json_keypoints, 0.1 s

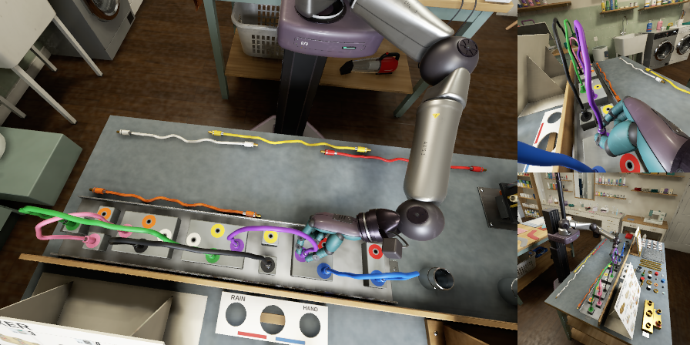R 678 19 940, 59 -39 -71, -55 -83 0, 2, tips 16 35 124, 17 59 126, 7 45 63, -10 43 56, -22 42 51. Base. Camera 748 -84 1506, -41 -5 -91, -12 99 1
{"arm": {"points": [607.6, 65.3, 1025.2, 684.2, 27.9, 940.0, 671.9, 9.3, 940.0], "thumb": [16.4, 34.9, 124.0], "index": [16.6, 59.1, 125.6], "middle": [6.7, 45.2, 62.6], "ring": [-10.0, 43.5, 55.7], "little": [-21.9, 42.1, 51.0]}, "base": [0.0, 0.0, 0.000]}

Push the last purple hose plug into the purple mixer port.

{"arm": {"points": [607.6, 65.9, 1021.4, 683.6, 27.6, 936.2, 672.5, 10.9, 936.2], "thumb": [18.0, 47.5, 119.8], "index": [18.3, 46.5, 121.2], "ring": [-10.1, 43.7, 55.4], "little": [-21.6, 42.1, 51.2]}, "base": [0.0, 0.1, 0.000]}
